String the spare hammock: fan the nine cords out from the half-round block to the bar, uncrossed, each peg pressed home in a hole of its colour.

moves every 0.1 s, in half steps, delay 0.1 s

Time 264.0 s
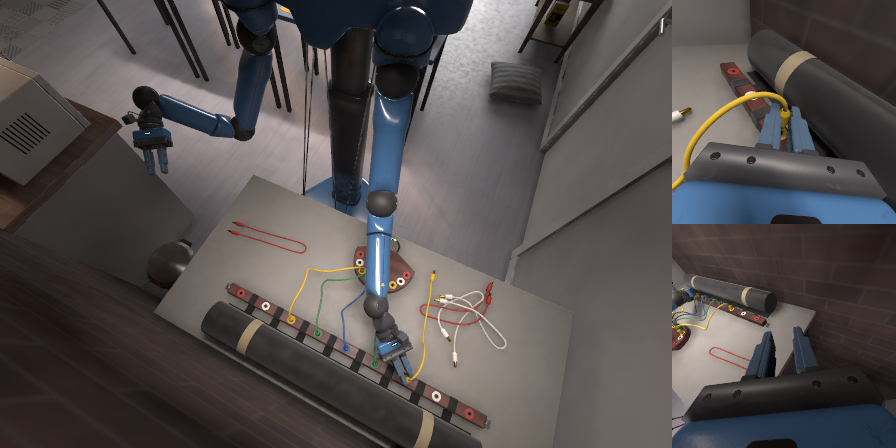C564 R359699387515542411401500483027e406728459 L549756242539531413409500459014e533717370

hold
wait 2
L501504503
L501510503497500501500
L501512503
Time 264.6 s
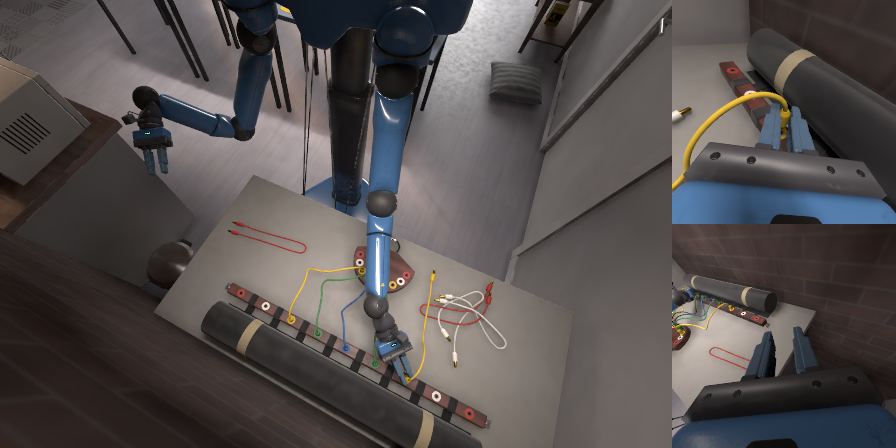C564 R359699387515542411401500483027e406728459 L549757242539532413409500459014e533717370

L500510500
L500508500
L500508500
hold
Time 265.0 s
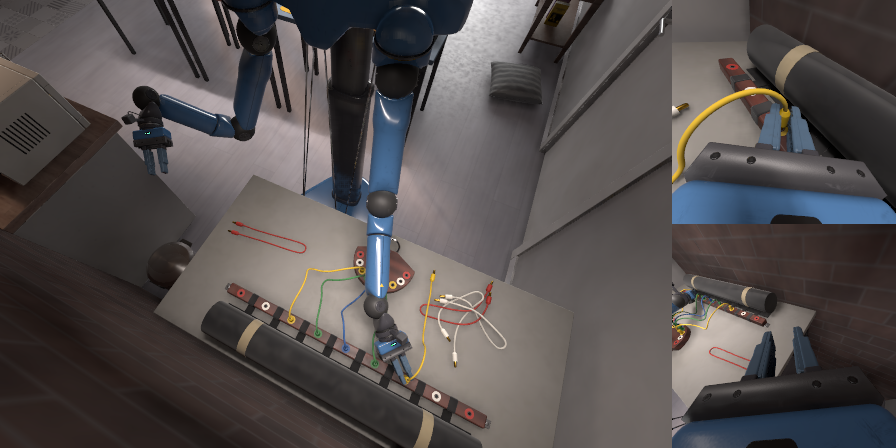C564 R359699387515542411401500483027e406728459 L549759243538530413409499460014e533717370

hold
L502516501502494501500
L502526501502492501500
L500530500504508500500
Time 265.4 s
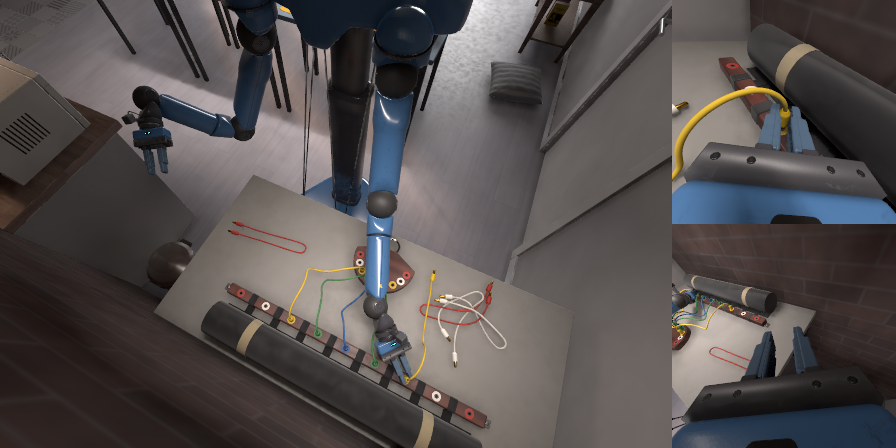C564 R359699387515542411401500483027e406728459 L549760243540530413409499458014e532716368

L500532500506522501500
L501536503506504502500
L503536503506482502500
L502536501508492501500
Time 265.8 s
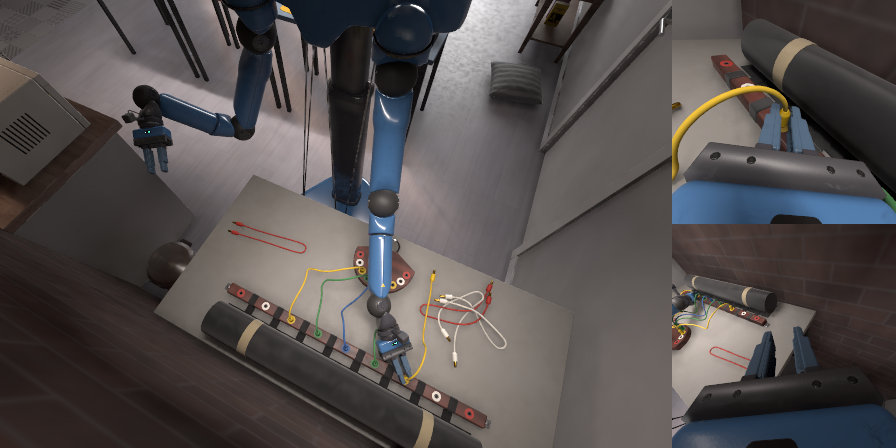C564 R359699388515542410401500483027e406728459 L549762243535529411407499463014e533715368

L500530500507510503500
L501516503504508502500
L503508503502498501500
L501506503502494501500
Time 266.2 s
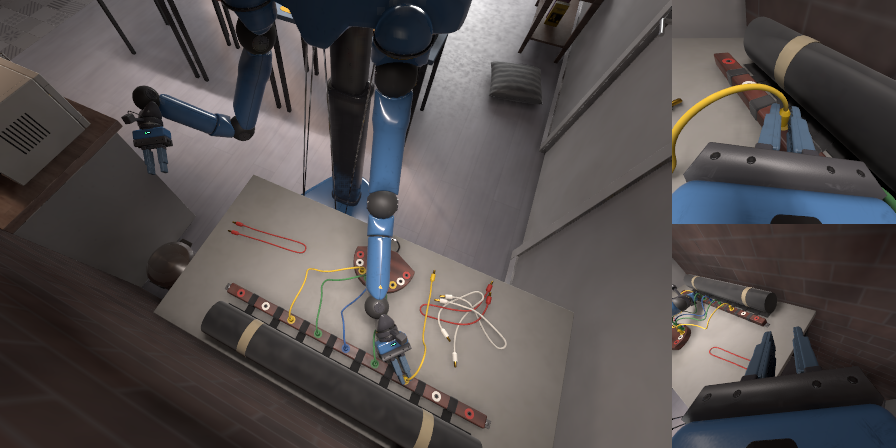C564 R359699387515542411401500483027e406728459 L549763242536530412408500462014e533715368

hold
hold
L501504503
hold
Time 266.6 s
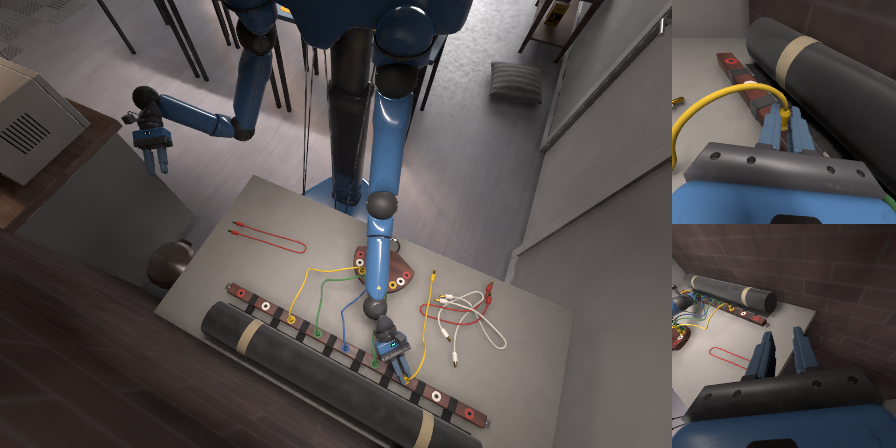C564 R359699387515542411401500483027e406728459 L549763242538530413408500460014e532715367

hold
hold
hold
hold
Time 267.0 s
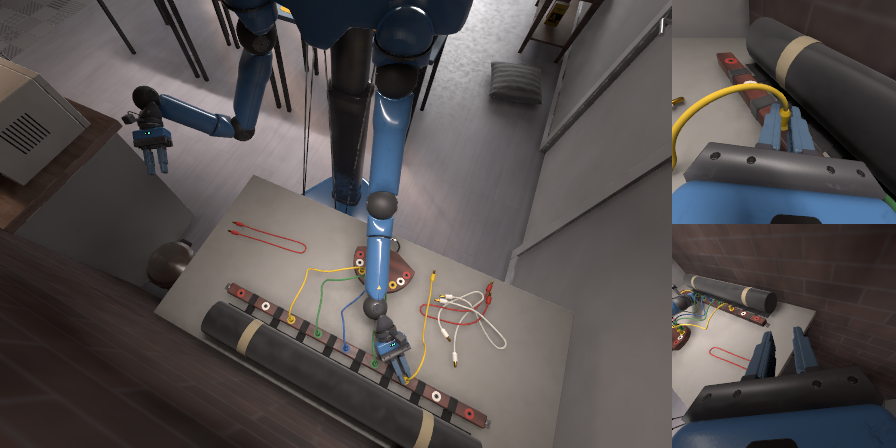C564 R359699387515542411401500483027e406728459 L549763242538530413408500460014e532715368

L501500503
L501496503
hold
hold
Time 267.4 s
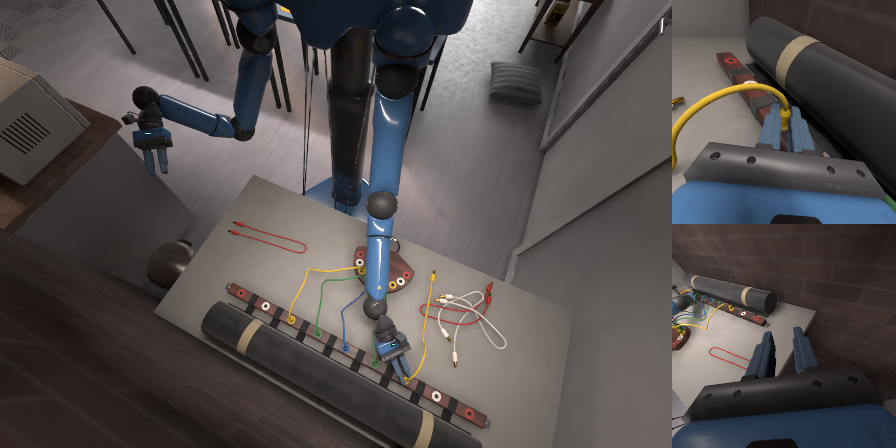C564 R359699386515542411401500483027e406728459 L549763242538531413408500460014e532715368

hold
hold
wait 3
L501496503500500500513
hold
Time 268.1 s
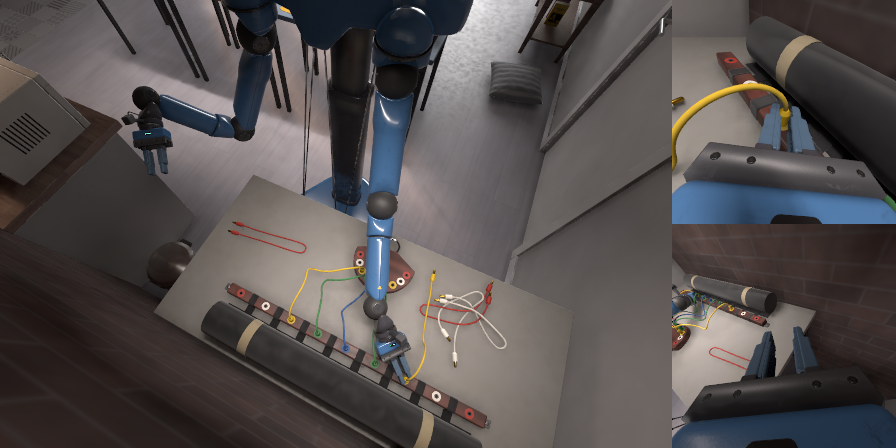C564 R359699386515542411401500483027e406728459 L549763242538531413408500460014e532715368

hold
hold
L497498507
L491494516
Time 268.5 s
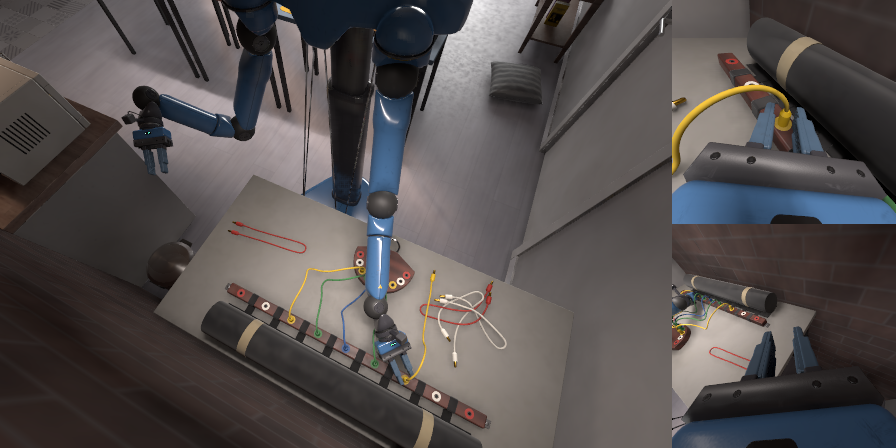C564 R359699387515542411401500483027e406728459 L549762243538531413408500460027e533716368

L485490530
L479484550
L473470562497500503500
L472452566491498507500
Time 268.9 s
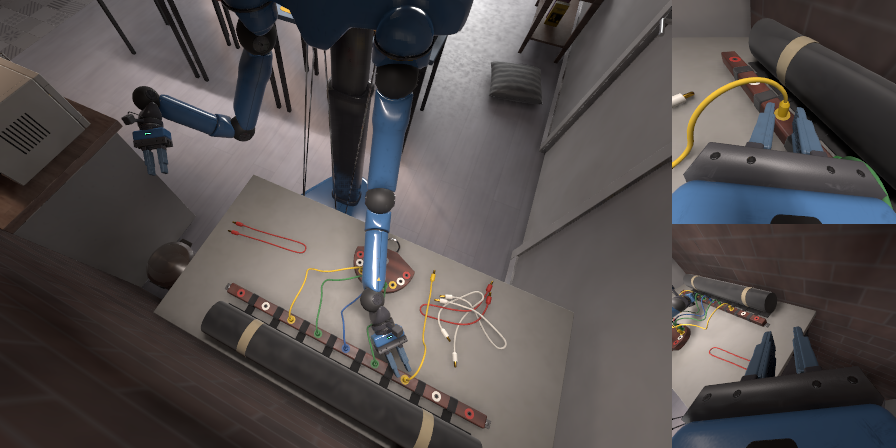C564 R359699387515542411401500483027e406728459 L546761249538531413408500460027e532722378

L484444552483492519500
L508442527476482535500
L525442508472476545500
L531446505472474549500
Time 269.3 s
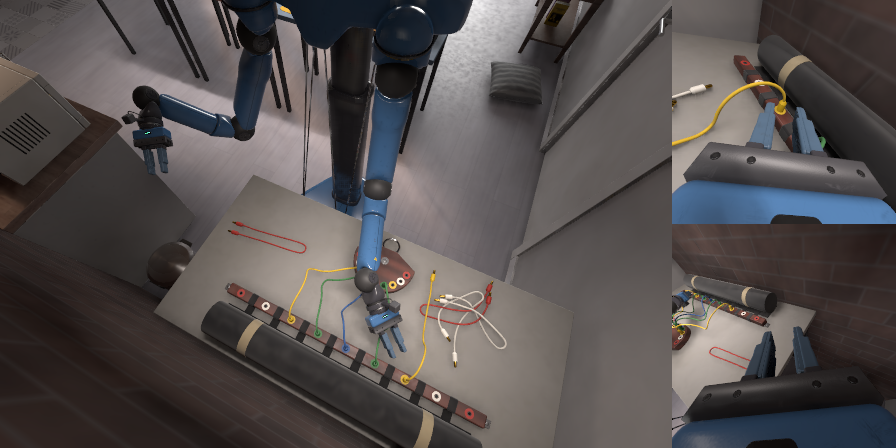C564 R359699387515542411401500483027e406728459 L543749261540527412413481455027e532729391

L533450505472474551500
L534452508472474549500
L535454509472474549500
L535458509472474549500
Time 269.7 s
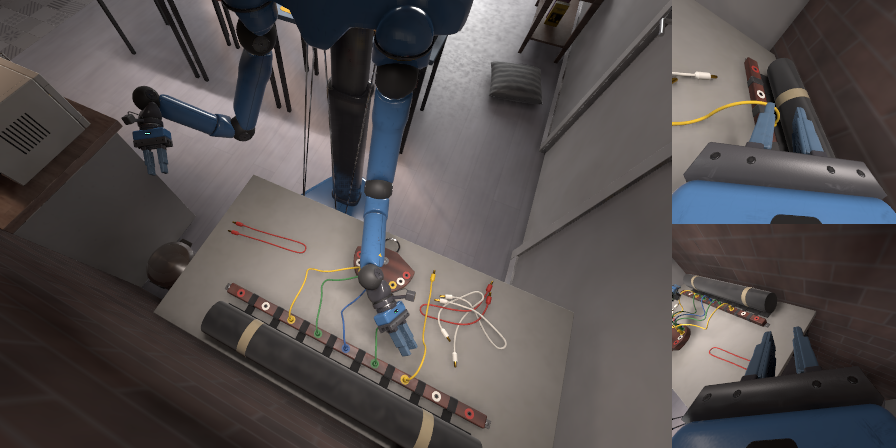C564 R359699387515542411401500483027e406728459 L550738262547525415438441448027e533729391

L535462509472474549500
L537464510470474548500
L537468510470472548500
L536472511472472549500
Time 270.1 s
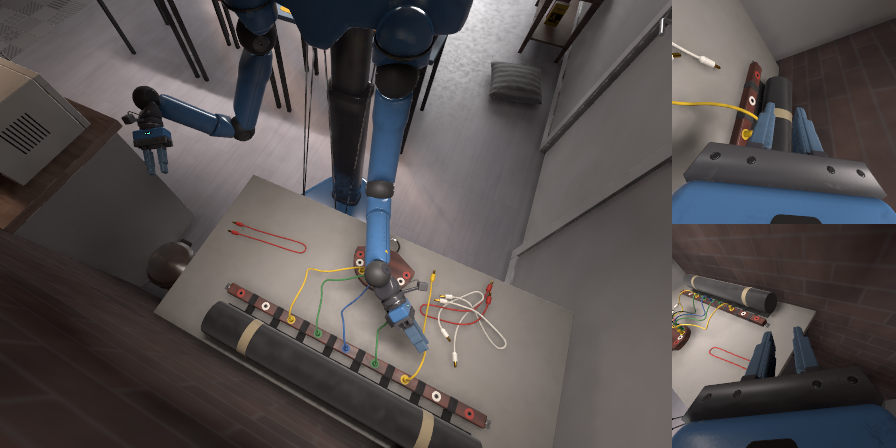C564 R359699387515542411401500483027e406728459 L558729264554526420476414456027e534728389

L536476513472474549500
L536480513470472548500
L536482513470472548500
L536484513471472546500
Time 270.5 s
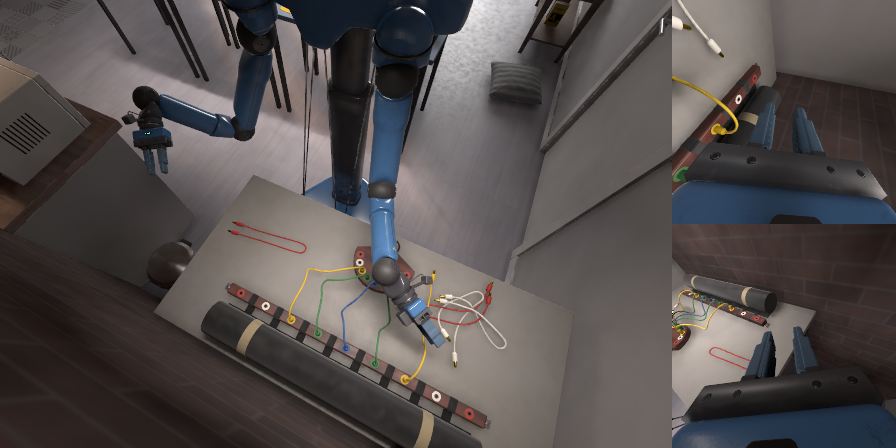C564 R359699387515542411401500483027e406728459 L566724267559530426518405476027e535727387

L535488515471470546500
L533492514471470546500
L533494514471470546500
L532498516472468545500
